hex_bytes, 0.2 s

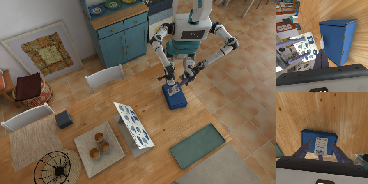R 257 1236 770, 13 99 3, -23 0 97, 90. L 362 1276 800, -69 51 -51, 53 84 13, 0. Base. Camera 1429, -1 86 50, 100 1 0

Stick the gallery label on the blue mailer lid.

79C8079F97FF8007E79CB80A911808800800800FFF800800800
